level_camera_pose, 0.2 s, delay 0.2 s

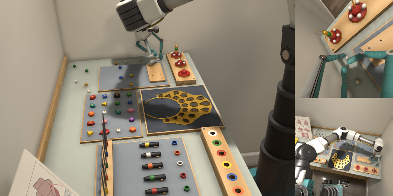R 34 645 1397, 45 86 22, -78 50 -38, 9, tips 0 1 199, 14 8 146, -13 8 146. Base. Camera 658, -2 53 85, 100 4 0
R509661599545586522422550462009t500500500i500500500m500500500 B500500500

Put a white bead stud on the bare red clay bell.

R508659599545586522422550463008
